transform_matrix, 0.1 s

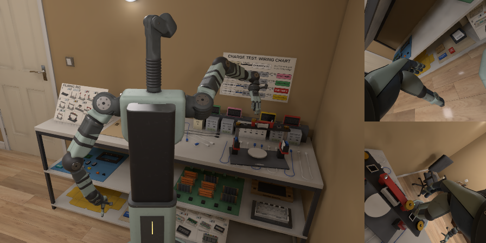R 354 -569 1086, 1 0 -100, -100 5 -1, 41, tips 13 13 104, 20 66 106, 6 67 105, -8 34 55. L 167 303 528, 1 -2 -100, -100 0 -1, 81, tips 13 10 103, 18 -89 104, 3 -90 105, -11 -90 102. Base. Camera -1029 -68 1620, 91 -5 -40, -4 -100 3
right matrix: -0.045 -0.999 0.009 0.354 -0.999 0.045 -0.001 -0.569 0.000 -0.009 -1.000 1.086; gripper: 0.041; thumb: 0.013 0.013 0.104; index: 0.020 0.066 0.106; middle: 0.006 0.067 0.105; ring: -0.008 0.034 0.055
left matrix: -0.003 -1.000 0.011 0.167 -1.000 0.003 -0.017 0.303 0.017 -0.011 -1.000 0.528; gripper: 0.081; thumb: 0.013 0.010 0.103; index: 0.018 -0.089 0.104; middle: 0.003 -0.090 0.105; ring: -0.011 -0.090 0.102
base: 0.000 0.000 0.000

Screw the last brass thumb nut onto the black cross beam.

right matrix: -0.045 -0.999 0.008 0.354 -0.999 0.045 0.001 -0.569 -0.001 -0.008 -1.000 1.092; thumb: 0.013 0.012 0.104; index: 0.020 0.065 0.105; ring: -0.009 0.033 0.055
